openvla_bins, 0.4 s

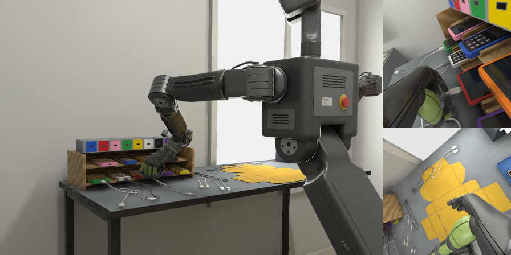R 461 -46 1801, -72 44 -54, -5 74 67, 96, tips 15 -12 123, 21 106 124, 4 106 125, -13 107 122, -28 104 102. L -164 208 1461, -20 96 21, 79 3 62, 3, tips 18 -34 106, 18 -61 108, 6 -43 74, -10 -40 67, -22 -39 60. Base. Camera 303, 1 -100 -5

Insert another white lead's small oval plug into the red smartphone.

128 128 128 128 128 128 255 128 128 128 128 128 128 128 128 128 128 128 128 128 128 128 129 128 131 166 140 148 9 128 128 128 128 128 128 128 128 128 128 128 128 128 128 128 128 128 128
